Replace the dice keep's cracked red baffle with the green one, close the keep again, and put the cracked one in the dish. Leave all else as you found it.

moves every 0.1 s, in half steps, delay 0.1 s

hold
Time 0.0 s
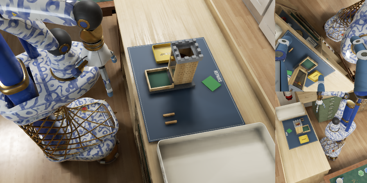C557 R471662374501600500453500588142t500418647i571541647m429541647e392607393

Re503494512
Re507482532
Re510478542
hold
hold
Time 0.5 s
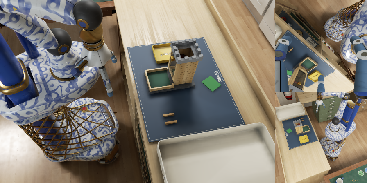C557 R471663374500600500454500589142t500418647i571541647m429541647e393603399

hold
B500503496
B500512484
B501524469
B502535455
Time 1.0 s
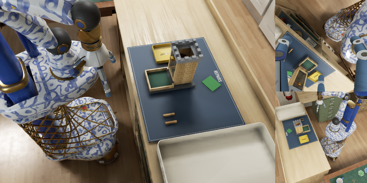C557 R467663375500600500457500590142t500418647i571541647m429541647e390603403

B502541446
B502544442
B502543443
B502539449
B502531460
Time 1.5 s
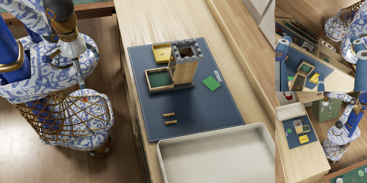C557 R449662385501600500476500597142t500418647i571541647m429541647e379603427

B501520474
R502500499 B500508489
hold
hold
hold
